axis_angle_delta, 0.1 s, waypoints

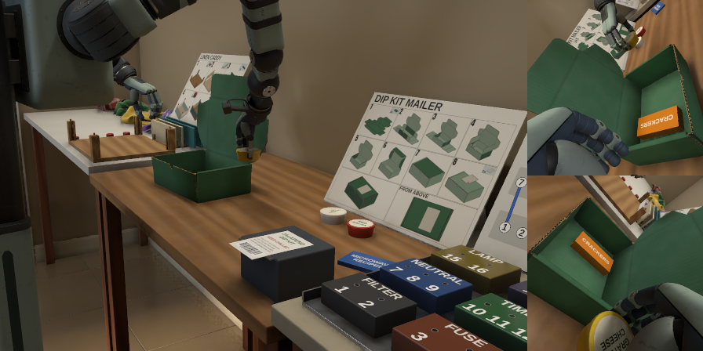R 433 -125 930, 1 0 -100, 31 95 0, 49, tips 13 9 104, 18 69 105, 3 72 105, -11 68 102. L 357 257 981, 8 -11 -99, -57 81 -13, 20, tips 13 -23 104, 17 -55 105, 3 -56 106, -11 -56 102. Base. Camera -296 -1170 1198, 58 78 -25, 80 -60 0

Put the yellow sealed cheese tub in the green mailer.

right position: 0.0 7.2 -0.6; rotation: 0.02 0.02 1.00 3.1; gripper: 3.5; thumb: 0.0 2.6 -0.6; index: -0.1 -1.4 -0.2; middle: 0.0 -0.9 -0.2; ring: 0.1 -0.5 -0.1
left position: 0.0 0.0 0.0; rotation: 0.01 0.06 -1.00 0.7; gripper: 2.0; thumb: 0.0 0.0 0.1; index: 0.0 0.0 0.0; middle: 0.0 0.0 0.0; ring: 0.0 0.0 0.0
base: 0.0 0.0 0.0
